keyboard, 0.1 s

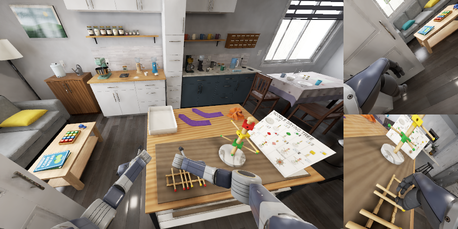R 186 758 375, 17 98 3, 97 -18 17, 13, tips 15 33 124, 24 61 125, 6 60 125, -10 40 66, -22 39 59. L -305 779 364, -16 99 -2, 98 17 13, 26, tips 15 -27 125, 24 -67 125, 6 -67 125, -10 -40 66, -21 -39 59. Base. Head 0 37. Camera 1711, 0 61 79, 100 0 0

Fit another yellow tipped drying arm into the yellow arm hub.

R> a4 f4 s1 x6 thumb 0 -2 1 index 0 1 0 middle 0 1 1 little 1 0 1
